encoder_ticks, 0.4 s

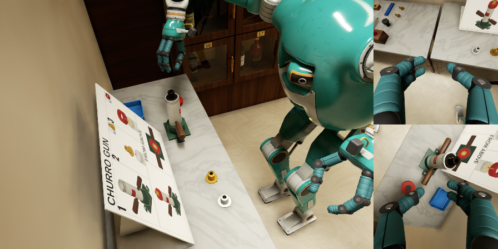R joints 107 82 -59 115 99 -74 29, 520 -168 208, 32 31 -90, 77 47 43, 42, tips 0 -30 145, 12 29 147, -12 29 147. L joints -27 78 68 144 -110 72 -47, 393 423 182, 69 10 -72, 6 -100 -8, 40, tips 0 29 146, 12 -28 147, -12 -28 147. Torso joints 395. Base. Camera 733 627 711, -21 -69 -69, -93 37 -9
3266,2975,1372,3360,3169,1203,2379,42,0,-30,145,12,29,147,-12,29,147,1742,2939,2818,3683,797,2871,1511,40,0,29,146,12,-28,147,-12,-28,147,395,0,0,2048

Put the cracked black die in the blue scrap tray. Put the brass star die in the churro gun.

3271,2965,1360,3401,3110,1293,2967,42,0,-30,146,12,29,147,-12,29,147,1742,2939,2819,3683,798,2872,1510,40,0,30,145,12,-28,147,-12,-28,147,394,0,0,2048
